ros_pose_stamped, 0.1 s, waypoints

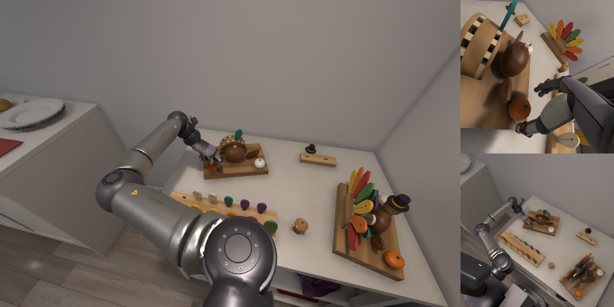R 244 -533 930, -2 -4 -100, -98 20 1, 64, tips 12 1 104, 20 77 105, 5 77 105, -9 34 55. Base. Head -78 45. Camera 68 -82 1455, 15 -69 -71, -98 -21 0
pose: {position: {x: 0.2445, y: -0.5330, z: 0.9305}, orientation: {x: 0.632, y: -0.775, z: 0.008, w: 0.019}}
gripper: {position: 0.0640}
thumb: {thumb_x: 0.0120, thumb_y: 0.0008, thumb_z: 0.1041}
index: {index_x: 0.0198, index_y: 0.0775, index_z: 0.1054}
middle: {middle_x: 0.0055, middle_y: 0.0773, middle_z: 0.1049}
ring: {ring_x: -0.0087, ring_y: 0.0340, ring_z: 0.0554}
base: {forward: 0.0000, left: 0.0000, turn_left: 0.000}
head: {pan: -1.357, tilt: 0.785}

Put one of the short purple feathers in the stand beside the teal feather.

pose: {position: {x: 0.2446, y: -0.5330, z: 0.9356}, orientation: {x: 0.632, y: -0.775, z: 0.007, w: 0.018}}
gripper: {position: 0.0634}
thumb: {thumb_x: 0.0121, thumb_y: 0.0008, thumb_z: 0.1041}
index: {index_x: 0.0198, index_y: 0.0777, index_z: 0.1054}
middle: {middle_x: 0.0054, middle_y: 0.0766, middle_z: 0.1048}
ring: {ring_x: -0.0087, ring_y: 0.0340, ring_z: 0.0555}
base: {forward: 0.0002, left: 0.0000, turn_left: 0.001}
head: {pan: -1.348, tilt: 0.786}
